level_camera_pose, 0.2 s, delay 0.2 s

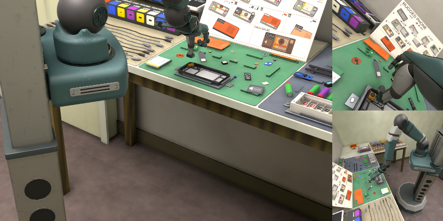R 110 714 1576, 10 98 18, 59 -20 78, 37, tips 15 13 113, 15 85 118, 6 44 74. Base. Camera 767, 0 51 86, 100 0 0
R527679644510598518559480578037t500500500i500500500m500500500 B500500500

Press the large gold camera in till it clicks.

R528678645510598519560479578050t501491511i500507508m500500499
